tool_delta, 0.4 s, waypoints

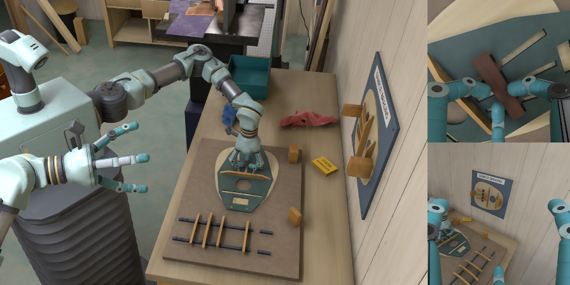R -161 572 622, 95 7 30, 26 33 -91, 142, tips 0 -82 147, 71 41 147, -71 41 147. L 120 999 1046, 0 100 0, 18 0 98, 25, tips 0 22 133, 17 -11 131, -16 -10 131. Base. Camera 1033, 0 65 76, 100 0 0

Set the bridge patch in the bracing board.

R500500500 L498502501500499499485t500496498i499502499m502502499 B500500500
